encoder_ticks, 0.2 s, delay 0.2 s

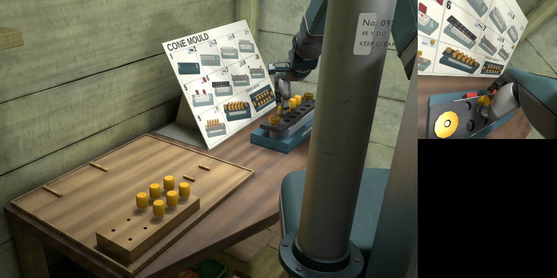R joints -13 42 96 4 0, 672 161 85, 0 0 -100, 97 23 0, 14, tips 15 27 124, 15 68 125, 6 43 73. Torso joints 624. Base. Camera -421 262 515, 89 8 -44, 10 -100 1
1896,2527,3145,2096,2049,14,15,27,124,15,68,125,6,43,73,624,0,0,2048

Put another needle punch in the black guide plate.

1880,2460,3188,2120,2048,16,15,25,124,15,69,125,7,43,75,624,0,0,2048
